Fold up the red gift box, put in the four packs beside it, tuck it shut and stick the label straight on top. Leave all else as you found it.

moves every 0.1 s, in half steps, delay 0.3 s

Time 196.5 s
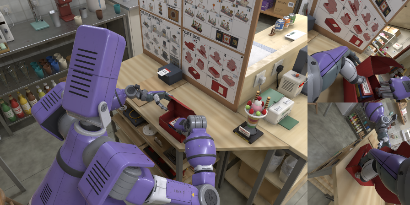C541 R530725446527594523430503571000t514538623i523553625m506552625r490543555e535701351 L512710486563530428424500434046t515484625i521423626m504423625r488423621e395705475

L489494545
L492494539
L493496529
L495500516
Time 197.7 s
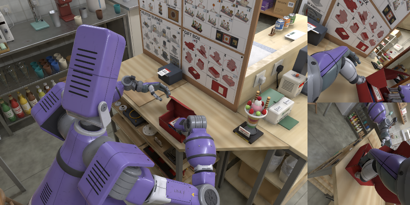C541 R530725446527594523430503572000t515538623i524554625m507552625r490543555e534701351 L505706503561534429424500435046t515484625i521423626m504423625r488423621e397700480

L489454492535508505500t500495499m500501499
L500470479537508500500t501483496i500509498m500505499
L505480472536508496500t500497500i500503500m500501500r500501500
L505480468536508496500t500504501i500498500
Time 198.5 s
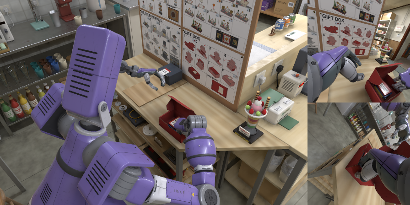C541 R530725446527594523430503572000t515538623i524554625m507552625r490543555e535700351 L500689500552570451418525448032t515476624i521429625m504429625r488428621e389686486

L505484468536508494500
L505484468536508494500e490486503
L505484468536508496500
L506482469535506497500
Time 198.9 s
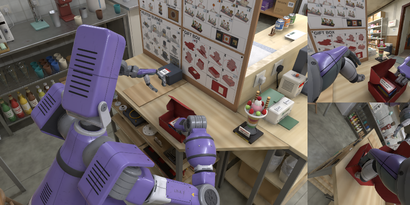C541 R530725446527594523430503572000t515538623i524554625m507552625r490543555e534700351 L501686494553579468417540462034t515478624i521428625m504429625r488428621e387685486

Rt503534482i495481491m498484490 L506484467536506496500
L509488463536502496500t500498500i500502500m500502500r500502500
L514490455534496495500t500495499m500501500
L518492451531490494500t501486497i500507499m500503499
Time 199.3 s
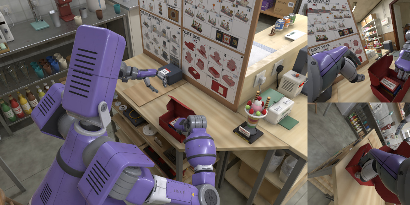C541 R530725446527594523430503572000t515538623i524554625m507552625r490543555e535701351 L502683488554583488417551478034t515478624i521428625m504429625r488428621e387683487

L523498451523480492500t500498500i500501500m500501500
L527502450515470489500t499504501
L531504453509466488500m500499501
L532504455508464489500
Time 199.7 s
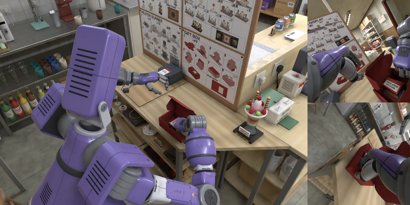C541 R530725446527594523430503571000t515538623i523554625m507552625r490543555e535701351 L506681479557581510420558484022t516469623i521433625m504432625r488430621e393689486

L532508455505462488500t500501500
L532506455505462488500
L532508455504464491500
L530508460506466490500e583538440
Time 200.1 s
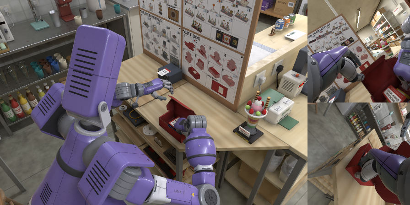C541 R530725446527594523430503571000t515538623i523554625m507552625r490543555e535700351 L512682470559575529432566469030t515476624i521431625m504431625r488430621e411705477

L525514479510478485500e531526462
L518520499514492480500t500498500i500502500m500502500r500502500e483518482
L516526512515498482500t501493499i500503500m500502499e462514494
L517526514514500485500t500498500i500501500m500502500
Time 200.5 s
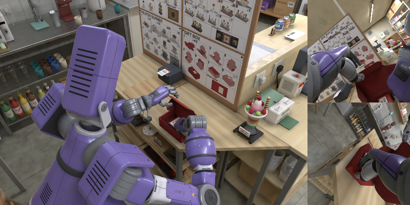C541 R530725446527594523430503571000t515538623i523554625m507552625r490543555e535701351 L518683463558568545447574458030t515476624i521431625m504431625r488430621e427714465

L520526514508502491500t500493498i500503499m500503499
L520526516t500502500i500499500m500500501
L514514513m500499500
Lt500504501
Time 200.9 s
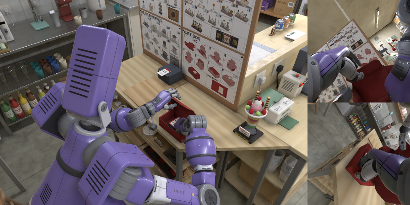C541 R530725446527594523430503571000t515538623i523554625m507552625r490543555e535701351 L521688465564557551456582465023t515471624i521434625m504433625r488432621e420716464

hold
Lt500499500i500502500m500503500r500502500
Lt500496500i500504500m500505500r500504500
hold
Li500504500m500505500r500504500
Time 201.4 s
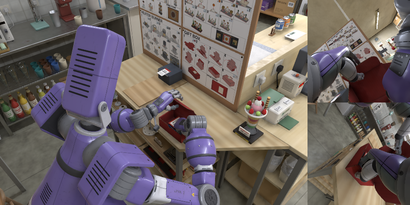C541 R530725446527594523430503571000t515538623i523554625m507552625r490543555e535701351 L523689467565557551456582465026t515473624i521433625m504433625r488433621e420716464

Lt500497500i500504500m500505500r500504500
Li500504500m500505500r500504500
Lt500497500i500504500m500505500r500504500
Lt500497500i500504500m500505500r500504500
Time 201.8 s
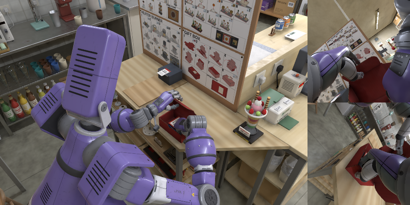C541 R530725446527594523430503571000t515538623i523554625m507552625r490543555e535701351 L523689467565557551456582465016t515469624i521438625m504439625r488438621e420716464

Lt500497500i500504500m500505500r500504500
Lt500497500i500505500m500505500r500504500
Lt499497500i500505500m500504500r500504500
Lt499496500i500505500r500504500
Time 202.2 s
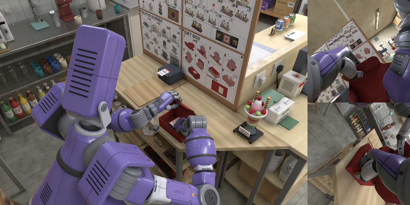C541 R530725446527594523430503571000t515538623i523554625m507552625r490543555e535701351 L523689467565557551456582465006t516465624i521443625m504446625r488443621e420716464

Li500504500m500501500r500504500
Lt501494498i499503498m500503498r500505500
Lt503479491i499512494m501508496r500506500
Lt505466482i498519490m501512494r501505498
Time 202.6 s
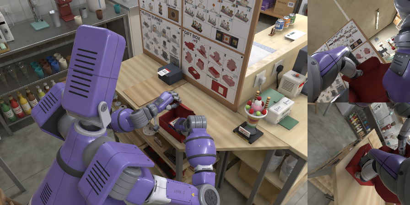C541 R530725446527594523430503571000t515538623i523554625m507552625r490543555e535701351 L523689467565557551456582465000t515463624i521448626m504448626r488448621e420716464

Lt505463478i498520489m501512493r501507497
Lt505463479i497520489m501513493r501507496
L503502501501498497500i498521489
L507504505508498489500
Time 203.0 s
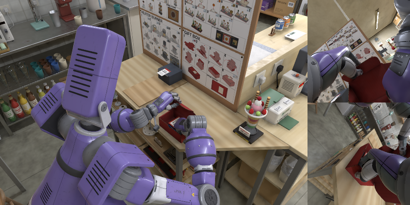C541 R530725446527594523430503571000t515538623i523554625m507552625r490543555e535701351 L523689467565557551455582465000t515461623i521450624m503450625r488450622e420716464

L512508509515500478500
L514514513519500473500
L516516512521500472500e483510486
L517518514521500472500e491508489
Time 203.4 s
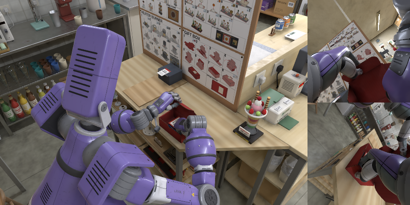C541 R530725446527594523430503571000t515538623i523554625m507552625r490543555e535701351 L524689468568548555462588470000t515461623i520450625m506450625r487450622e418717463

Rt504533483i495480490m498483489 L517518514519500476500
L511514508510500485500
L506508503503500494500
Ri494482491m498484490 Li499520489r502508496
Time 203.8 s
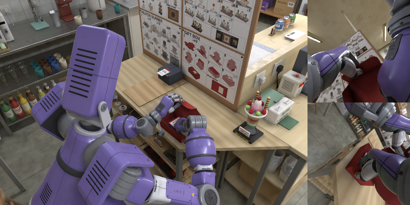C541 R530725446527594523430503571000t515538623i524554625m506552625r490543555e535701351 L527691470576526560479597484000t515461623i520450625m506450625r487450622e415719461

hold
L504504503501500497500
Rt502534482i493484492m498483489 L510510506508500489500
L515518510513500481500t504472486i499515493m499511494r501506497
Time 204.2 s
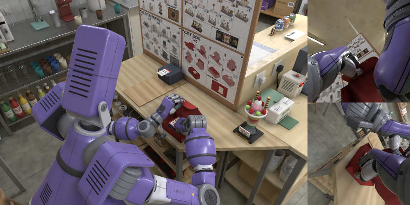C541 R530725447527594523430503572000t516537623i527553625m507552624r490543555e535701351 L528692471576523561482597486000t515460623i520450625m506450625r487450622e415719460

L511518508508500486500t501490496i500505498m499504498r500502499
Ri493483492m499485491 L505514502t500501500i500499500m500499500r500499500
L500512496495500503500t500501500m500499500
L497514495493500508500m500500499
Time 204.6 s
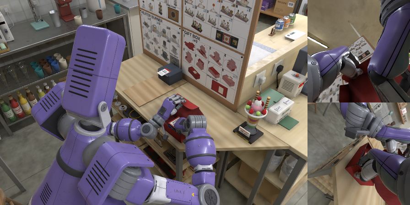C541 R530725446527594523430503572000t516538623i526553625m505552624r490543555e535701351 L529694472578511562491599493000t515461624i521450625m507450625r487449622e417719460

Ri492486493m498484490 L495512496492500509500i500500499m500500499r500499500
L495514496491500512500t500502500i500498500m500498500r500497500
Ri492485492 L495514496491500512500t500509500i500489500m500489500r500489500
Rt503535482i492483492 L495516496491500512500t500506500i500493500m499493499
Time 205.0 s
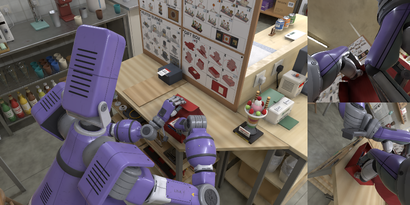C541 R530725446527594523431503572000t516537623i528552625m507552624r490543555e535701351 L529696471577516561487599490001t515463624i521447625m507447626r487448622e416720459

L495514496491500512500t500508500i500489499m499489498r500489499
L495514496491500512500t500503500m497494498r500496499
L495514496492500509500t500507501i499489499m496490499r500493500
L496514497492500509500t500504500r500496500
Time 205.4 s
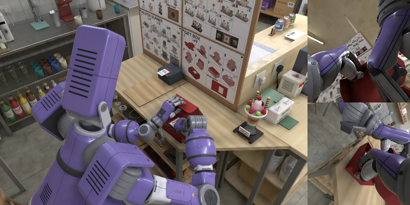C541 R530725446527594523430503572000t516537623i527553625m506552624r490543555e535701351 L527699470575527560479596483020t515470624i521436625m506436625r487436622e414721458

L497514499493500508500t500505500i500492499m497493499r500495500
L497512499495500507500i500496500m499496500r501497500
L499510498496500505500i501499500m499499500
Li501502501m500502500r501502499
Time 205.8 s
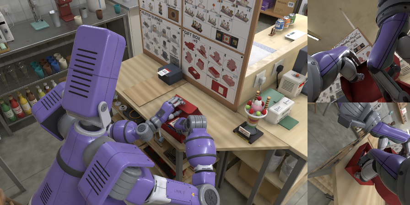C541 R530725446527594522431503572000t516537623i528552625m506552624r490543555e535701351 L526701469573535558473594478037t515476624i520424624m502424624r487427622e412721457

Li501504501m500505500r500504499
Li500505501m501506500r500505499
Rt503535482i491482491m498485491 Li500506500m501508500r500505499
Li500507500m501509500r500505499
Li500508500m502509500r500505499
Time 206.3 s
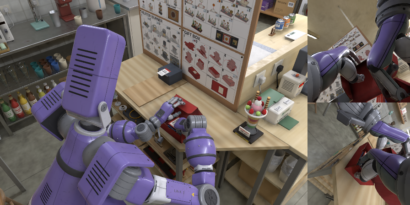C541 R530725446527594523431503572000t516537623i528552625m506552624r490543555e535701351 L526702469573537558471593477041t515478624i521423625m502422625r488425622e412721457

Ri493480489m497484490 Lm502510499r500505500
L504510503i500508499m502510498
Li500508499m502511498
Li500508499m502511498
Li499508499m501511498
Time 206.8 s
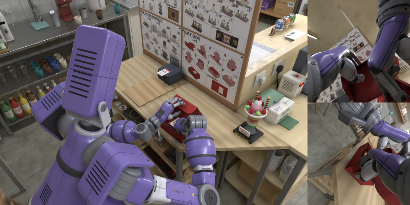C541 R530725446527594523430503571000t515537623i524553625m507552624r490543555e535701351 L525701469573536558472593478038t515478624i521426626m503425626r488428622e412721457

Li499508498m501511497
Li499508498m501512497
hold
L504512503i500508498r500501499
L503506501m500512496
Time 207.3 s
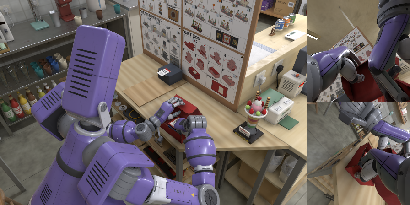C541 R530725446527594523430503571000t515537623i524553625m507552624r490543555e535701351 L525701469573536558472593478036t515478624i521428626m504426626r488430622e412721457

L500500500r500499500
L499494498m500511497
L498488497r500498501
L496484497i500501500
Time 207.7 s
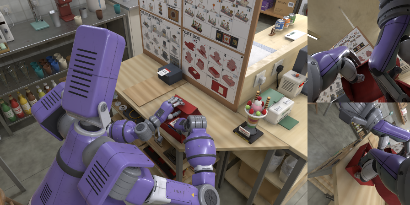C541 R530725446527594523430503571000t515537623i524553625m507552624r490543555e535701351 L525700469573536558471593478032t515478624i521432624m504430625r488430621e412721457

L496482497i500496501m500503499
L497480499i500494501m500499500
L496476497498500501500i500495501m500497500e508494509
L488470491494498506500i500497501m500496501e508494509
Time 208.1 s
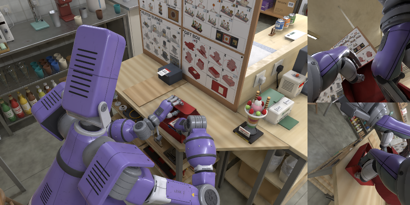C541 R530725446527594523430503571000t515537623i524553625m507552624r490543555e535701351 L524697468573537557471593477028t515478624i521434624m505437623r488429622e412721458

Rt505534482i495479489 L480470484491498512500m500495502
L475472480491500512500m500495502
L479476482491502512500
L487484489493500508500m500498500
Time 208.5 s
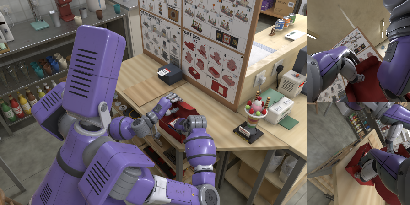C541 R530725446527594522430503571000t515537623i523553625m507552624r490543555e535701351 L521691466571543557467591473032t515478624i521429625m504433624r488429622e414720459

L492490493496500505500
L496496497
hold
hold
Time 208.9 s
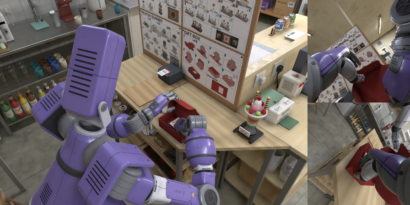C541 R530725446527594522430503571000t515537623i523553625m507552624r490543555e535701351 L518688463568549554462587469034t515478624i521429626m504429625r488429622e415720459

hold
L492504502504510511500t500496500i500504500m500504500r500504500
L482506505509522520500t501491499i500506499m500502500
L477504508511528524500t500499500i500502500r500502500
L477504508512530525500t500496500i500503500m500501500r500501500
